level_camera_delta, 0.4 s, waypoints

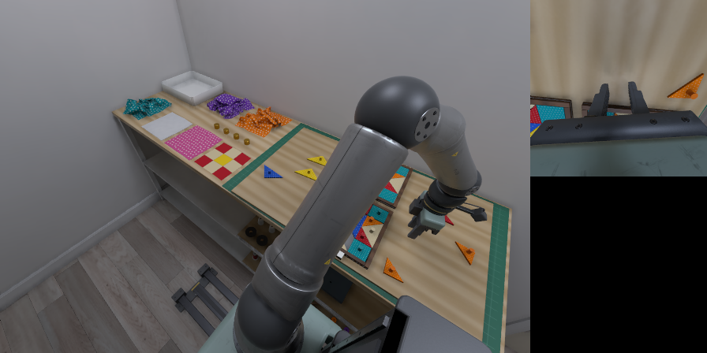R 452 605 353, 0 100 0, -43 -1 -90, 30. Base. Camera 1486, 0 72 69, 100 0 0

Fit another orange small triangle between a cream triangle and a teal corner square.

R649503452500500499500 B500500500
